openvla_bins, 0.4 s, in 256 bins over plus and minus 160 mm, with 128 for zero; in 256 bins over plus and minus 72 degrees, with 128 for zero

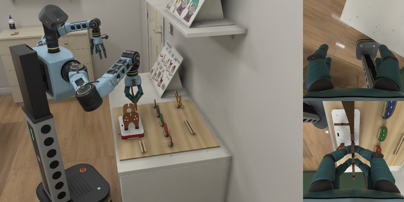R -88 -13 1465, 5 89 46, 98 -13 14, 0, tips 19 -9 130, 19 7 131, -19 7 130, -19 -8 131. L -380 -334 2042, 2 88 47, 62 36 -70, 112, tips 19 66 131, 19 -66 131, -19 -66 131, -19 66 131. Base. Camera 878, -2 -88 -47

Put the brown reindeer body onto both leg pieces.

118 133 131 128 128 128 0 128 128 128 128 128 128 128 128 128 128 128 128 128 128 128 128 128 128 255 128 128 128 128 128 128 128 128 128 128 128 128 128 128 128
